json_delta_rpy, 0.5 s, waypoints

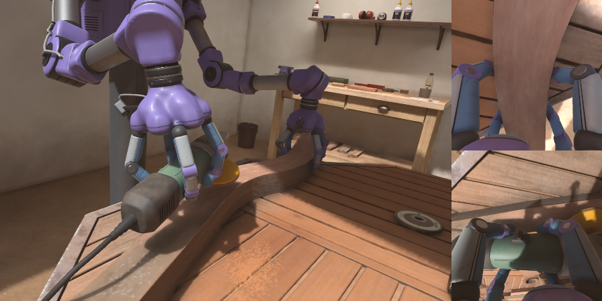R 709 -467 149, 18 12 -98, 58 79 21, 67, tips 0 -46 177, 42 -4 177, -3 41 176, -43 3 176. L 680 179 40, 0 0 -100, -57 -82 0, 116, tips 0 63 178, 74 -2 179, 4 -73 179, -60 5 178. Camera 1076 -897 398, -52 80 -30, 82 57 9

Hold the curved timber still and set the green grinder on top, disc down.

{"right": {"position": {"x": -3.1, "y": 25.8, "z": -41.8}, "rotation": {"roll": -0.3, "pitch": -0.7, "yaw": -3.5}, "grip": 0.27, "thumb": {"thumb_x": 0.0, "thumb_y": 11.4, "thumb_z": -3.8}, "index": {"index_x": -14.5, "index_y": 3.7, "index_z": -6.0}, "middle": {"middle_x": 3.6, "middle_y": -13.3, "middle_z": -5.3}, "ring": {"ring_x": 15.3, "ring_y": -3.1, "ring_z": -5.9}}, "left": {"position": {"x": 0.0, "y": 1.1, "z": 0.5}, "rotation": {"roll": 0.0, "pitch": 0.0, "yaw": 0.3}, "grip": 0.52, "thumb": {"thumb_x": 1.0, "thumb_y": -20.1, "thumb_z": -5.0}, "index": {"index_x": -32.9, "index_y": 20.1, "index_z": -7.0}, "middle": {"middle_x": -21.8, "middle_y": 29.0, "middle_z": -6.0}, "ring": {"ring_x": 25.2, "ring_y": -22.0, "ring_z": -8.0}}}
